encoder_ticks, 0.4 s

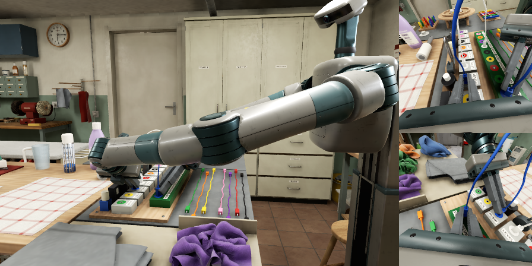R joints 68 17 -88 98 -140 43 38, 657 157 61, 44 65 -62, 83 -56 1, 12. L joints 73 30 -84 52 -48 64 -83, 767 122 63, 2 -78 -62, -100 -3 -1, 12. Torso joints 732. Base. Camera 405 964 387, 14 -98 -16, -99 -15 0
2824,2247,1045,3168,450,2541,2476,12,2884,2384,1096,2643,1500,2780,1103,12,732,0,0,2048

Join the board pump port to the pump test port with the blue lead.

2831,2249,1048,3179,463,2556,2477,22,2890,2395,1092,2672,1491,2774,1124,22,731,0,0,2048
